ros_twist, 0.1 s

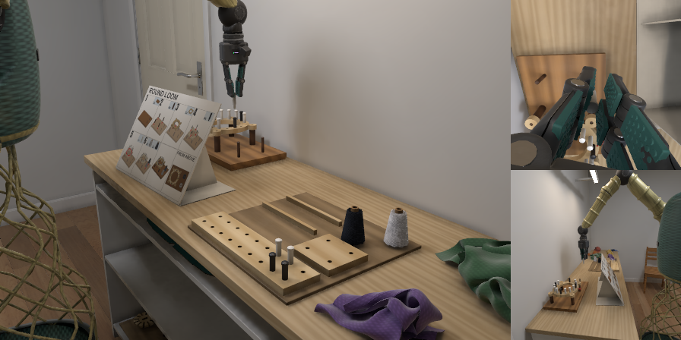R 749 -19 266, 0 0 -100, -99 12 0, 13. Base. Camera 237 -1443 521, 36 88 -33, 92 -38 -1

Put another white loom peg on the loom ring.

twist: {linear: {x: 0.034, y: 0.236, z: 0.018}, angular: {x: -0.03, y: 0.01, z: -0.12}}
gripper: {position: 0.007}
cmd_vel: {linear: {x: 0.000, y: 0.000}, angular: {z: 0.00}}
